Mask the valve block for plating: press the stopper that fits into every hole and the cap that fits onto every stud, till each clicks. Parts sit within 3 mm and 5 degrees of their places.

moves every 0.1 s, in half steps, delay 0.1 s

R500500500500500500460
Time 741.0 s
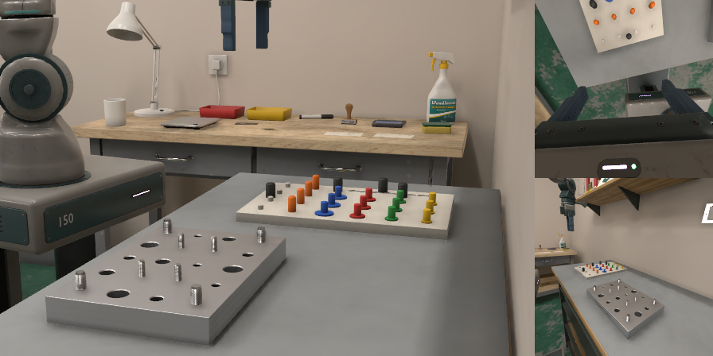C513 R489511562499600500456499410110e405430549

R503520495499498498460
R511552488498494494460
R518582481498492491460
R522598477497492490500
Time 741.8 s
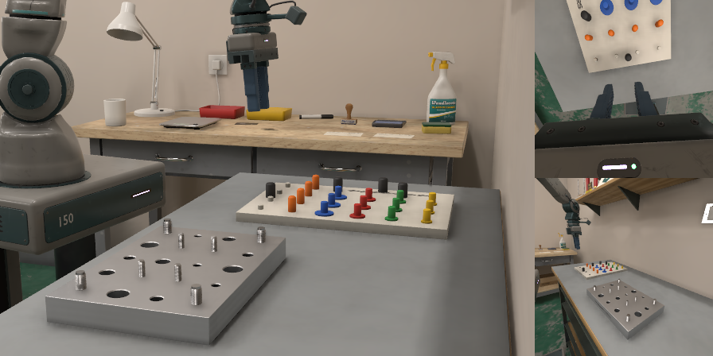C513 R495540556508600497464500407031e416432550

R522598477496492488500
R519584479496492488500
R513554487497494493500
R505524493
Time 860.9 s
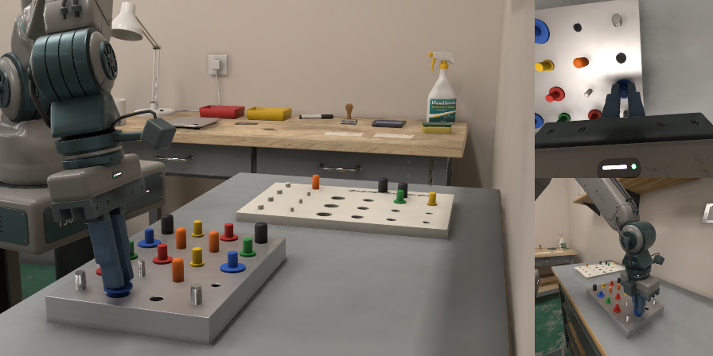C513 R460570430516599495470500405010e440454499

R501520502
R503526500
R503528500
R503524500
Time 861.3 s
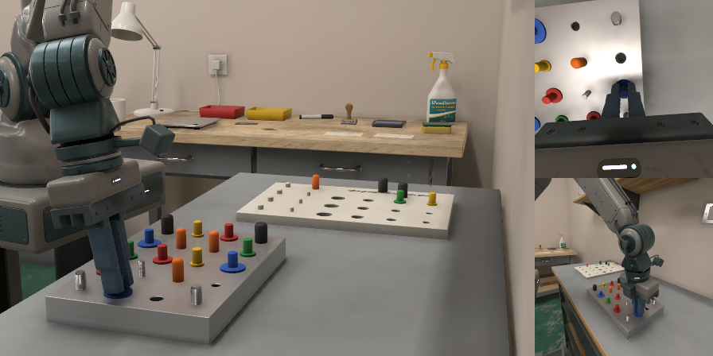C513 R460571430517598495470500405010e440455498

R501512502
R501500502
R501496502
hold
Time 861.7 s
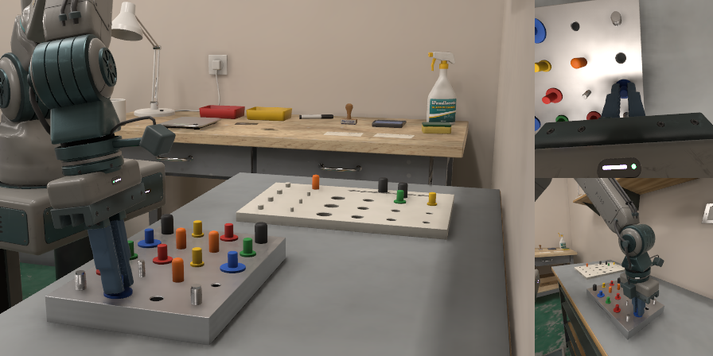C513 R460571430517598495470500405010e440455498

hold
R500496500500500500521
hold
hold
hold
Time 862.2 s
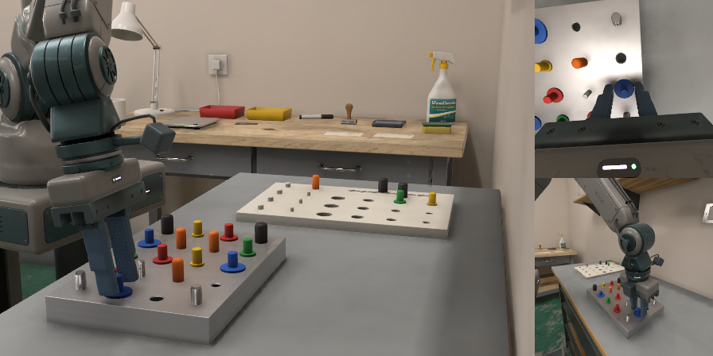C513 R460570430517598495470500405031e440454499

R500488500
R501464502
R518452519e503478536
R549464551
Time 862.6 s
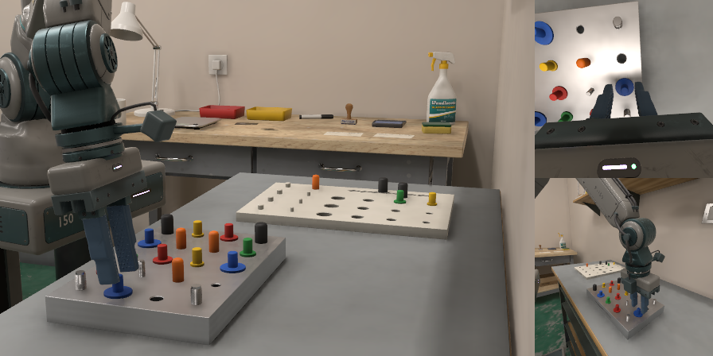C513 R460566430517598495470500405031e439453500

R577484576
R586496584
R584500584
R584502584
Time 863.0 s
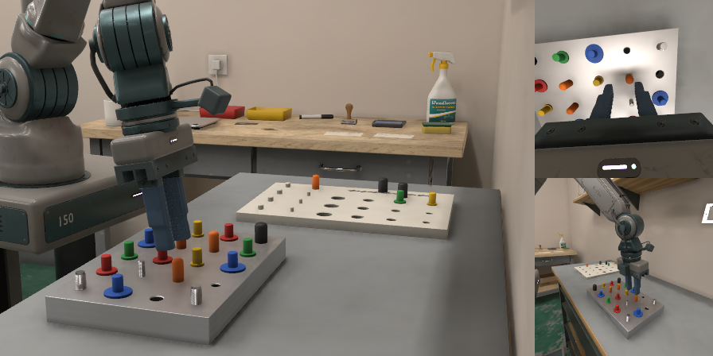C513 R475562445517598495470500405031e443448511

R585500586
R585500586e528498554
R584500584e530502553
R584500584e529504551
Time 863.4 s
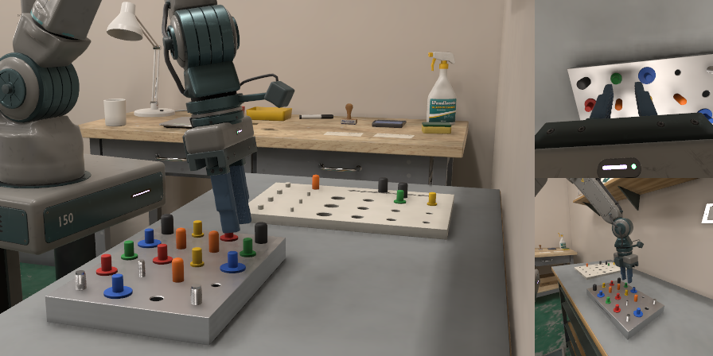C513 R490562461516598494470500405031e448447522

R585500583e527506550
R585500583e529508549
R584500584e529512549
R584500584502500499500e529514549
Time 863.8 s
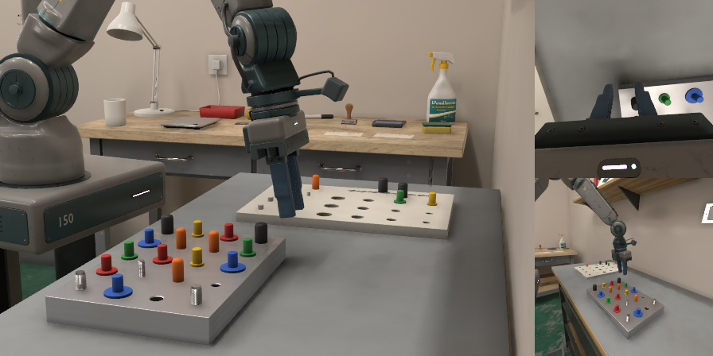C513 R507562478516599494470499405031e454448532

R584500584
R585500586
R584500584
R584500584
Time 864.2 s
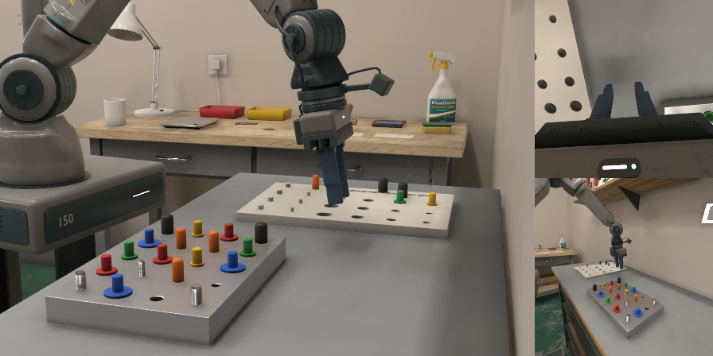C513 R527563497516599495470500405031e461452542

R584500584
R585498586
R584500584e536538548
R584500584e538542547
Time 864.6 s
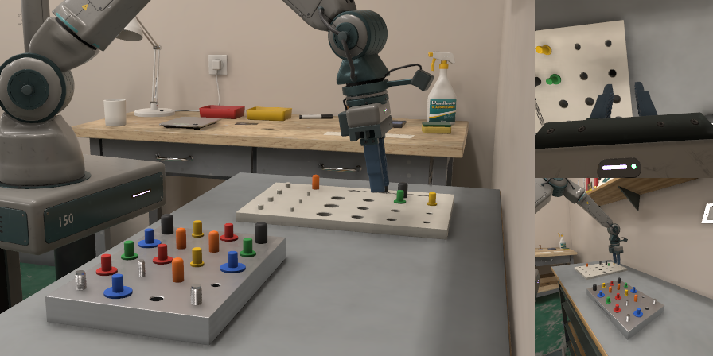C513 R544562514516599495470500405031e467458551

R584500584e537546542
R584500584e535550536
R576504578e534552529
R563512565502498499500e530550522
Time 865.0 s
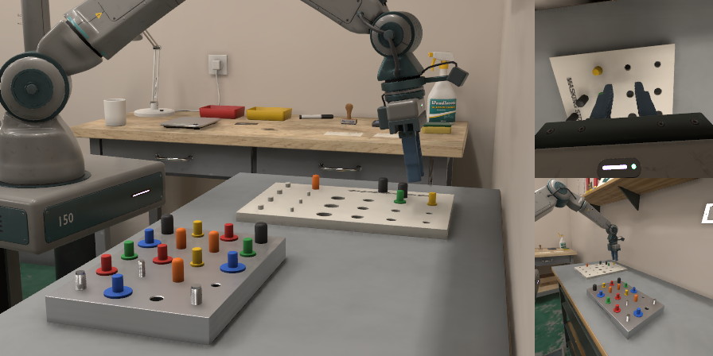C513 R559562529516599494469500405031e475467560

R541514541
R519508518
hold
hold
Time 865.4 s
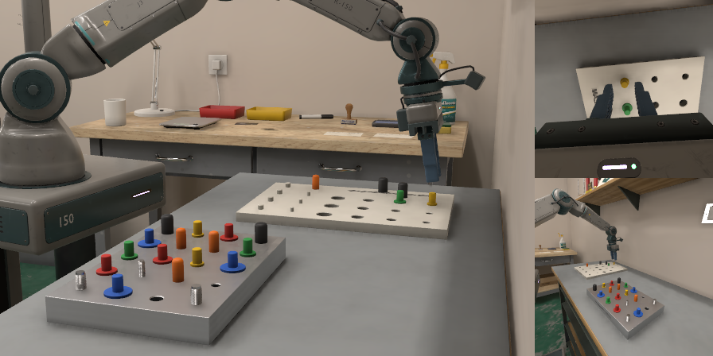C513 R569564539516599495470500405031e480475563

hold
R499524498
R499544498
R500552500
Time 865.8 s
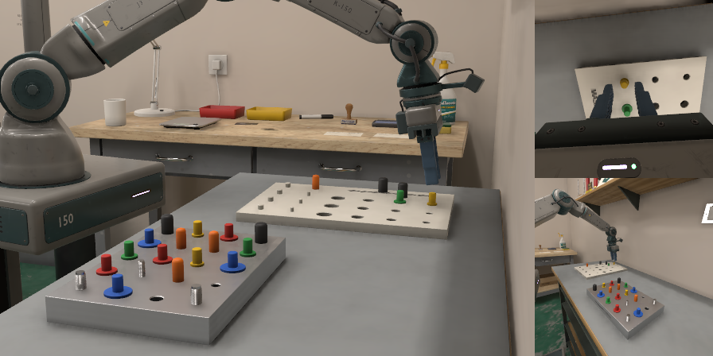C513 R569566539517598495470500405031e480476563

R502540499
R500522500
R500508500
hold
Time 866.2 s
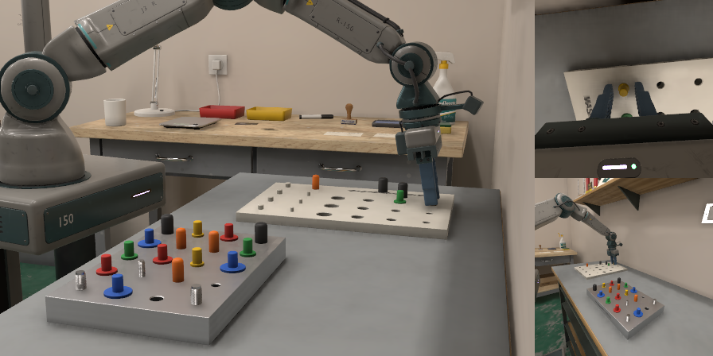C513 R569574538516599495470500405031e482479563

hold
R500500500500500500469
hold
hold
hold
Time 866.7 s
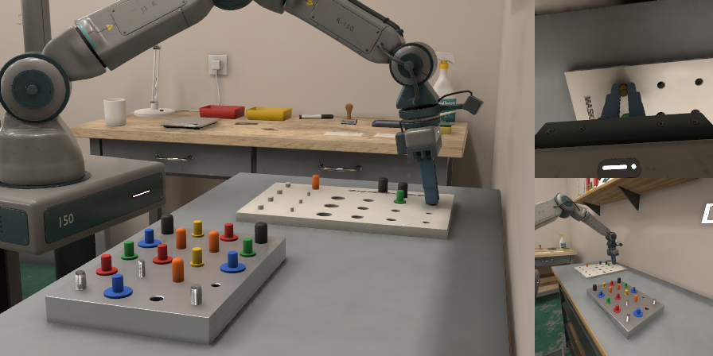C513 R569574539516599495470500405010e482479563

R499494498
R499472498
R496446495
R484428480
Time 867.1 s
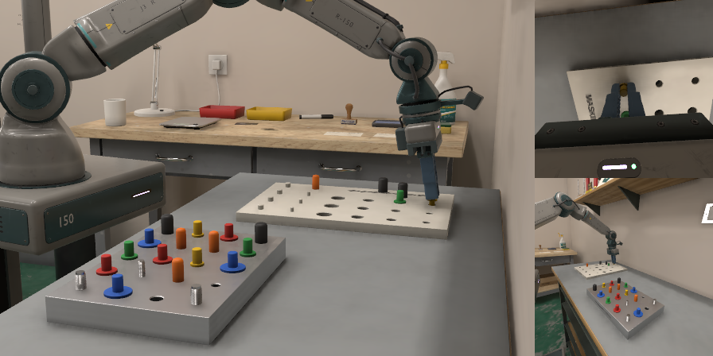C513 R569571539517598495470500405010e482478563

R466428458
R445450432
R433476418e467450472
R428496411
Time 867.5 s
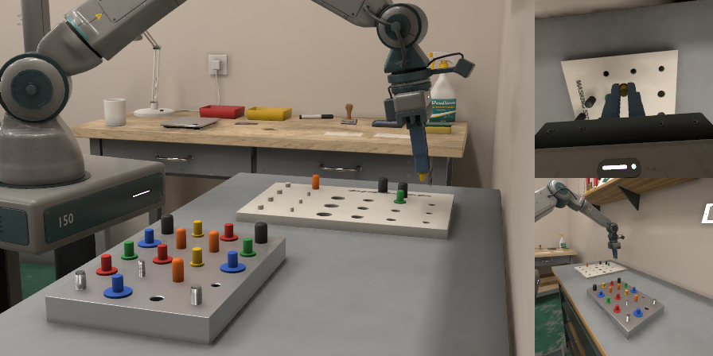C513 R562559531517598495470500405010e475468560

R429500409
R427500410
R427498410
R428500411498500501500
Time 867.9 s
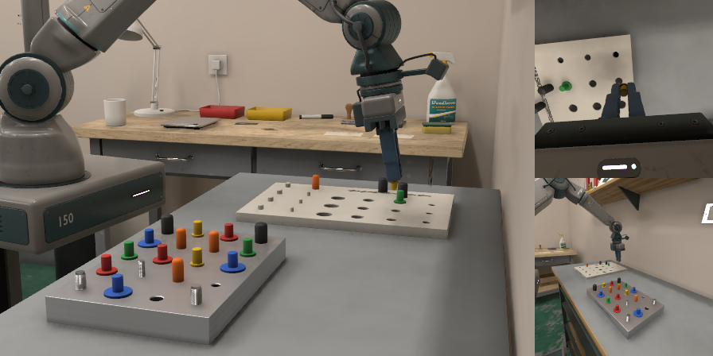C513 R547559513517598496470501405010e469460552

R427500410
R427500410
R427500410e476484458
R427500410e479488458
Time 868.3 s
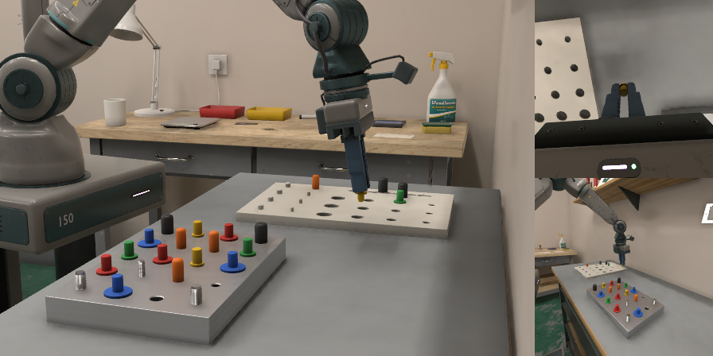C513 R531559492517598495470500404010e463454542

R428500411
R427500410
R427500410
R427500410
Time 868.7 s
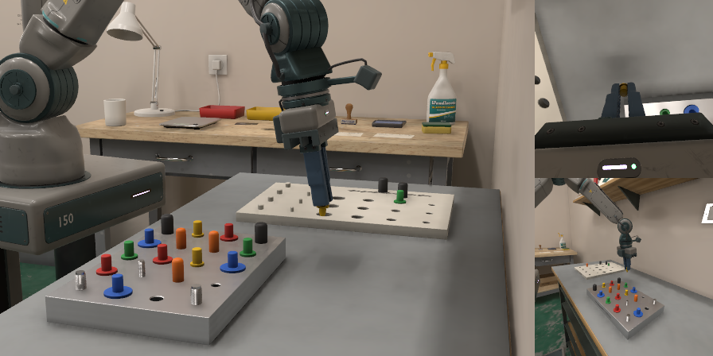C513 R518559476517598495470500404010e458452532

R427500410
R427500410498502501500
R428500411e485506453
R428500411e487508452
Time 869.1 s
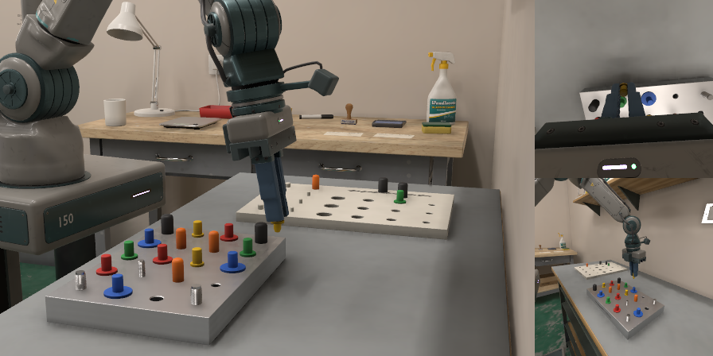C513 R503559458517598495470500405010e454451522

R430502413e484510449
R440510425e487514452
R455520444e493516459
R476516470e498512476
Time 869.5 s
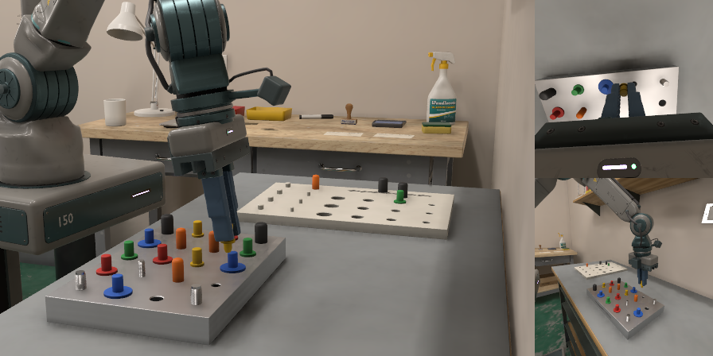C513 R489559441516599495470500405010e451453511

hold
hold
hold
R499520498
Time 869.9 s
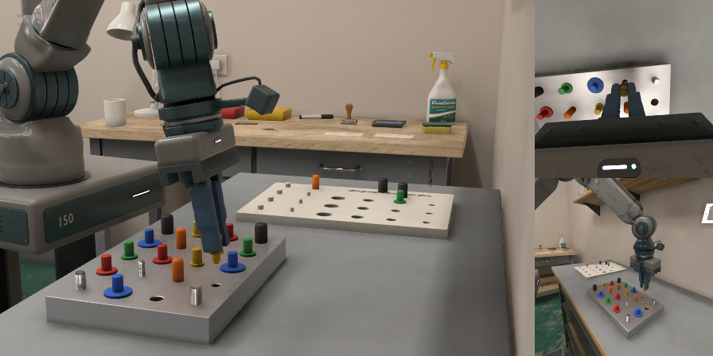C513 R486561437516599495470500405010e450455508

R497540500
R498546501
R500536500
R500526500
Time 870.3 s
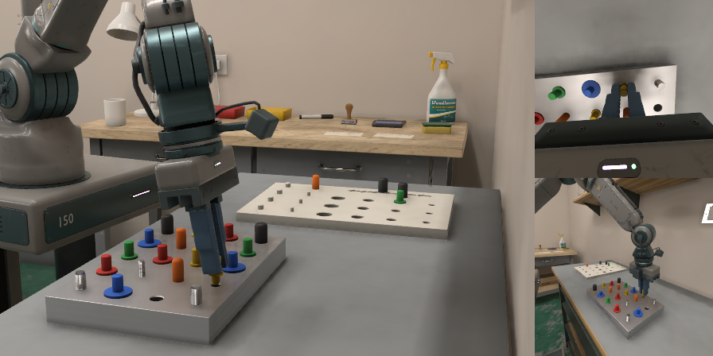C513 R485568437516599495470500405010e452457506

R500522500
R503520500
R503526500
R503528500
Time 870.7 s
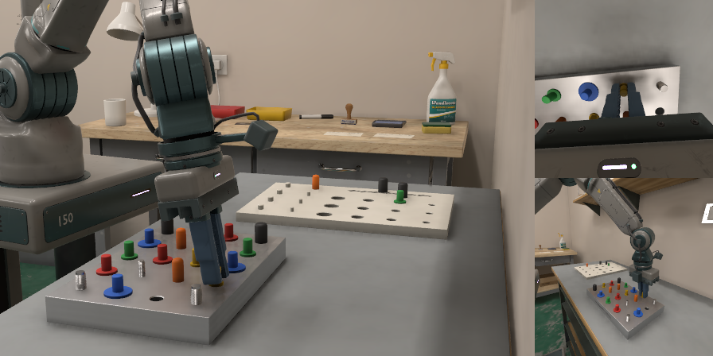C513 R485571437517598494470499405010e452458504

R503524500
R501512502
R500500500
R498496501
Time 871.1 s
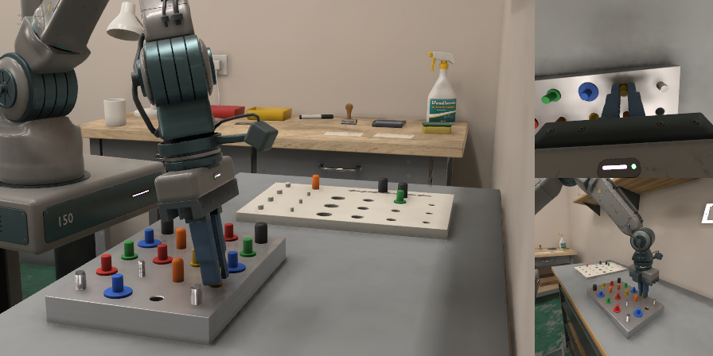C513 R485571437517598494470500405010e452458504

hold
hold
R500496500500500500521
hold
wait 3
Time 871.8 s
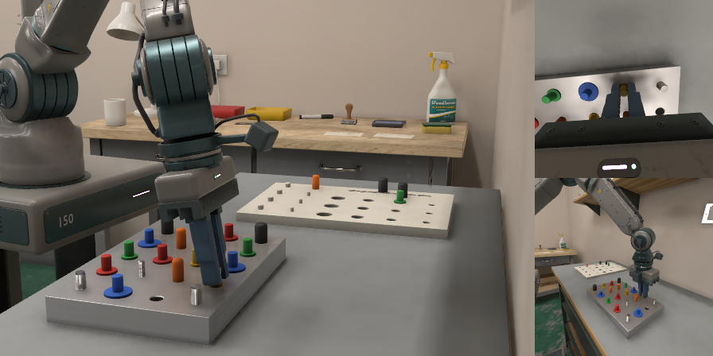C513 R485571437516599495470500405010e452458504

hold
R498496501
R500476503
R505456509
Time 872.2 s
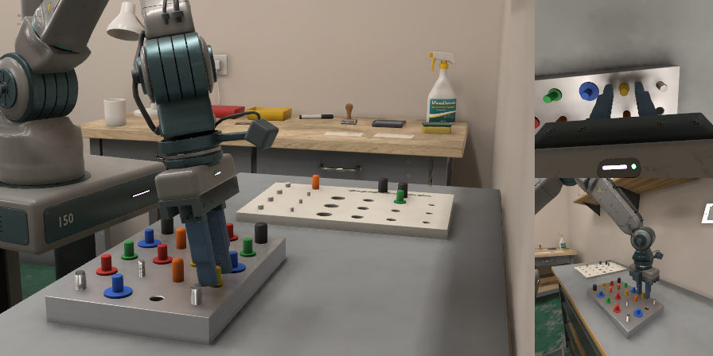C513 R485570437516598495470500405031e452458505

R527458540
R549476573e511478558
R564490595e519482565
R566496598e518484563
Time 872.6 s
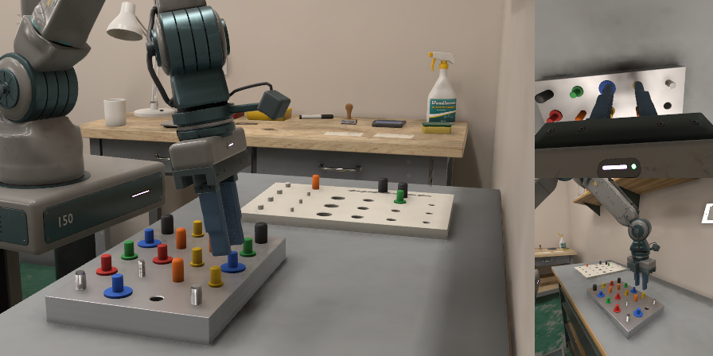C513 R490563444517598495470500405031e451453512

R564500598e517488559
R564500598e515492557
R564500598e515496557
R565500596e515498557
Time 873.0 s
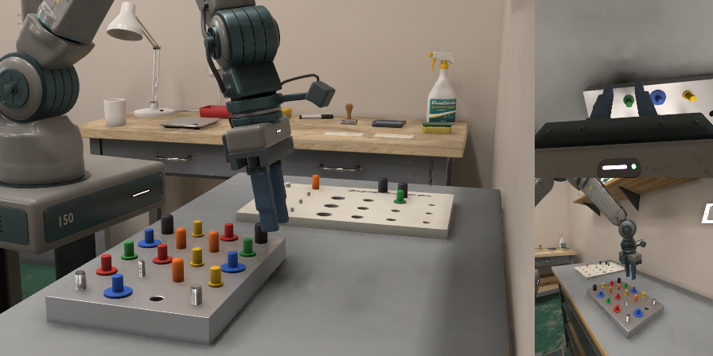C513 R504562464516599494470500405031e455451525

R565500596e517500556
R565500599502498499500e516502554
R565500599
R564500598
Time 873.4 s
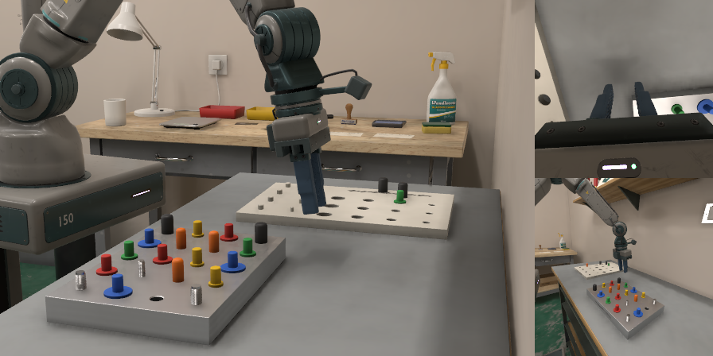C513 R515562482516599494470499405031e458451537

R565500596
R564500598
R564500598
R564500598e521522558
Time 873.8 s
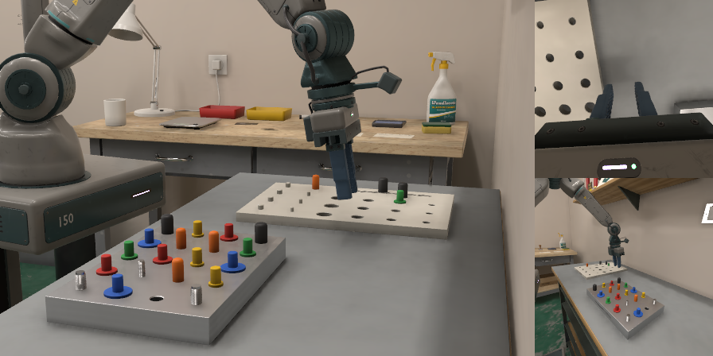C513 R530562504516599495470500405031e462453547

R566500598e524526558
R565500599e523528554
R564500598e522530549
R561500595e521532548
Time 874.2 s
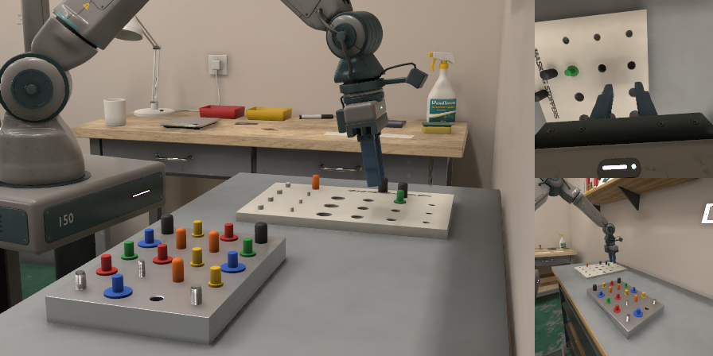C513 R542562522516599495470500405031e467458559

R553508581e521534539
R540514563e520530531
R522512534
R509504514
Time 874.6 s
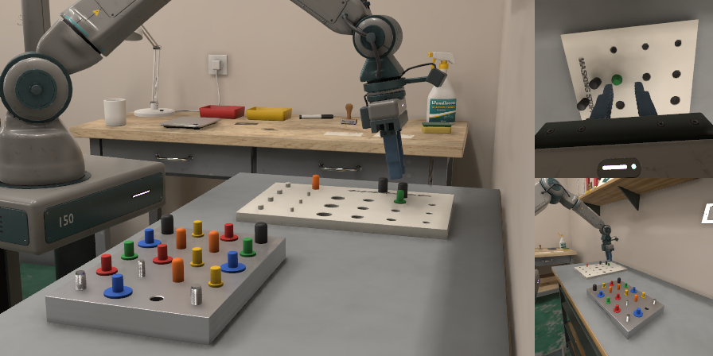C513 R554564540516599494470499405031e471465567

hold
hold
R500522497
R500542497
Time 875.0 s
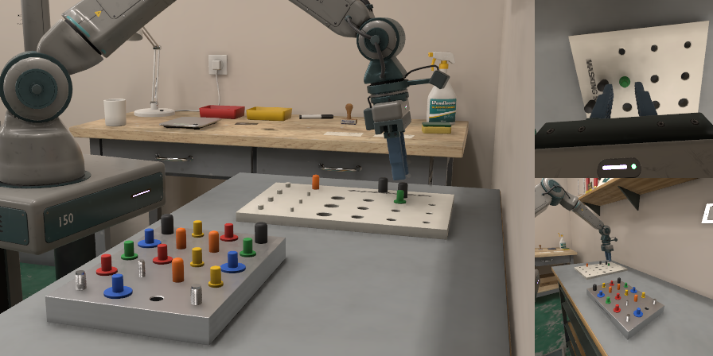C513 R556565543516598495470500405031e472465568

R500552497
R500540500
R500524500
hold
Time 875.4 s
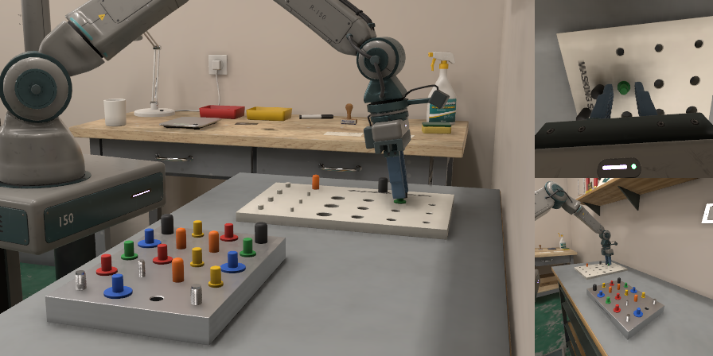C513 R556572542516599495470500405031e475469568

hold
hold
R500498500500500500469
hold
hold
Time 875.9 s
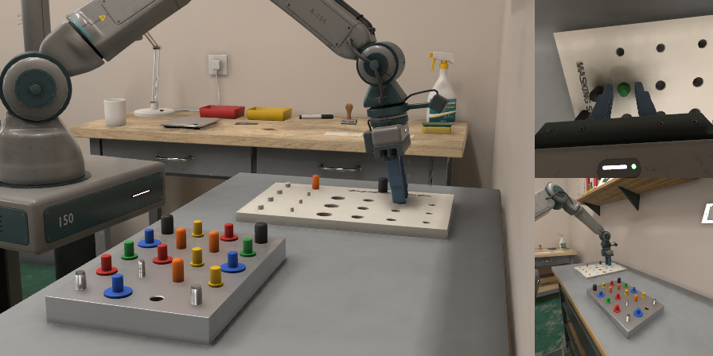C513 R556574542516598495470500405031e475470568

hold
R500486500
R500460500
R490436488
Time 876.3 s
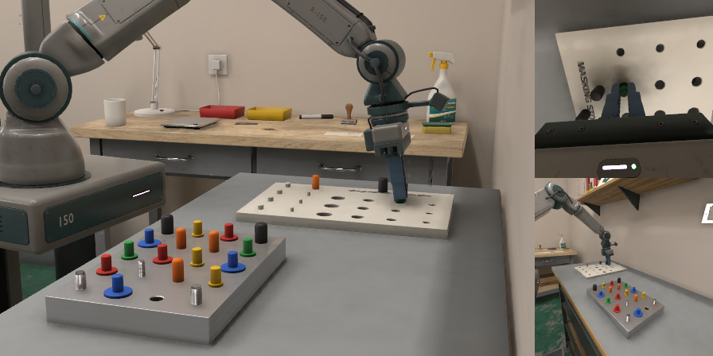C513 R556572542516599495470500405010e475469568

R475424466
R457438440
R442466421
R434490409e471464461
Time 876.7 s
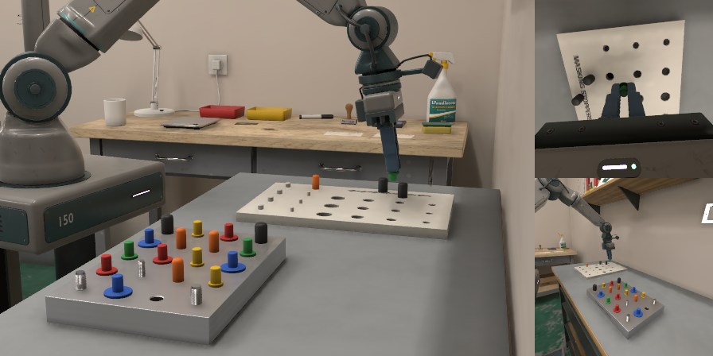C513 R550559534517598495470500404010e468461564

R432498406e476470460
R432498406
R432500406
R432500406
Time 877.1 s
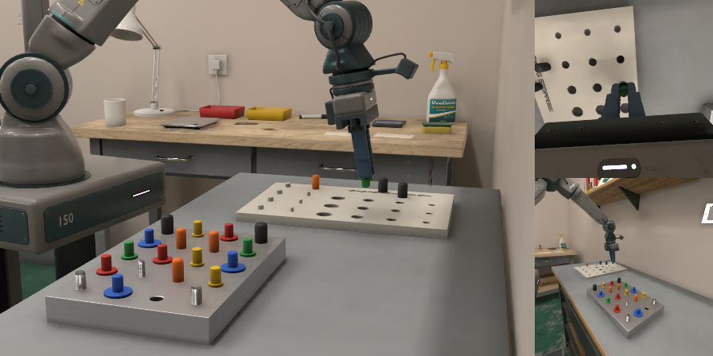C513 R536559515517598495470500405010e462453556

R432500406
R432500406
R432500406
R433500408e482490455
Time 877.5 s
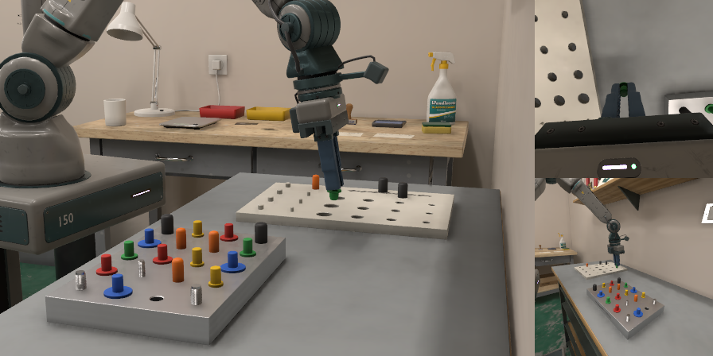C513 R522559496517598495470500404010e457449545

R430500407e483494457
R432500406
R432500406
R432500406
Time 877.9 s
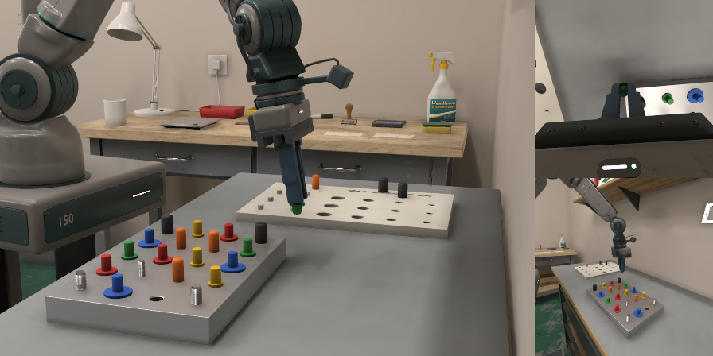C513 R508559477517598495470500404010e453447535

R431500409498502501500
R430500407
R432500406
R432500406e490512446
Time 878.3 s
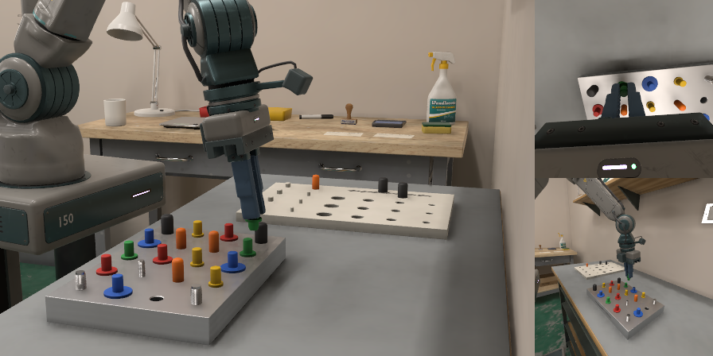C513 R494559458516599495470500405010e450448524

R433500408e490514446
R431500409e489518445
R432500406e486520442
R438506414e488522443
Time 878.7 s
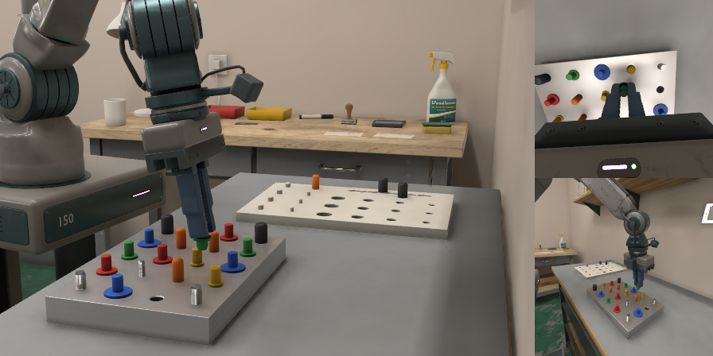C513 R480559439517598495470500405010e447451512

R450516432e491524448
R468518457e497518464
R486510480
hold
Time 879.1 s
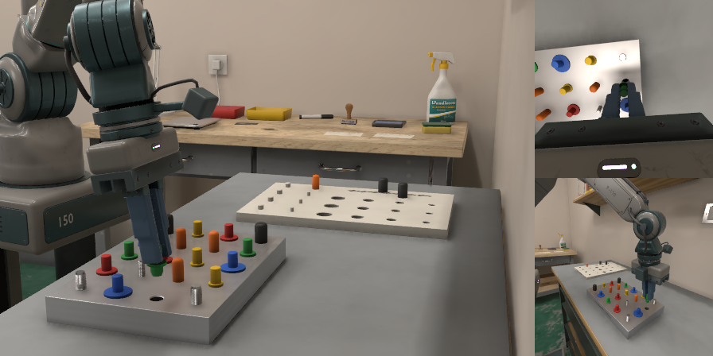C513 R471561427517598495470500405010e445455502

hold
hold
R500518500
R501538502
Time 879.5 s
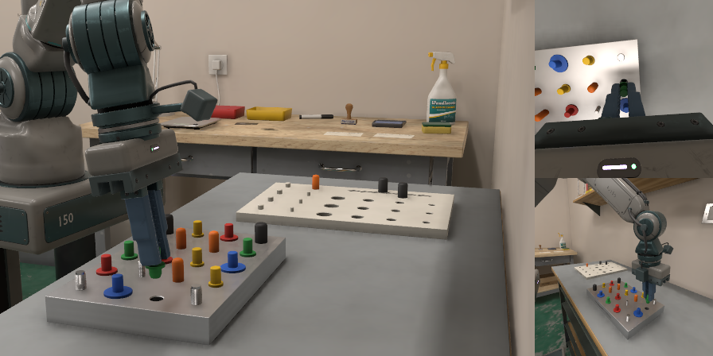C513 R471562427517598495470500405010e445455502

R501544502
R500536500
R500526500
R501522502
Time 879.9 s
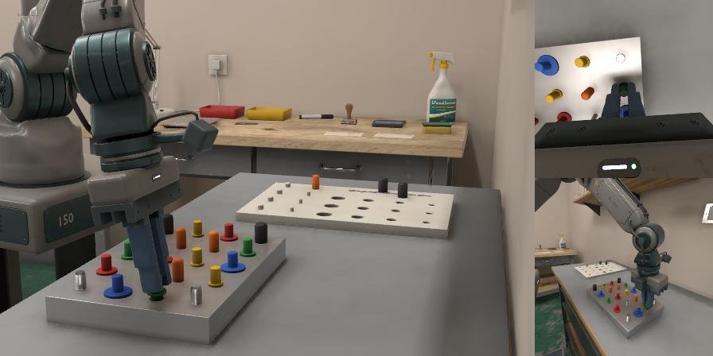C513 R471570427517598495470500405010e447458499

R501520502
R503528500
hold
R503524500
